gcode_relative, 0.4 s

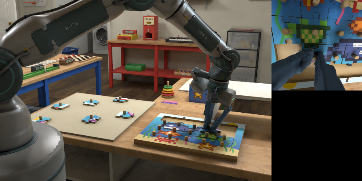R 598 -351 37, 2 16 -99, 11 98 16, 9. Base. Camera -434 -660 461, 83 49 -27, 50 -86 0

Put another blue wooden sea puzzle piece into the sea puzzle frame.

G91 G1 X-0.8 Y0.6 Z-3.3 A0.1 B0.2 C0.5 S0.0
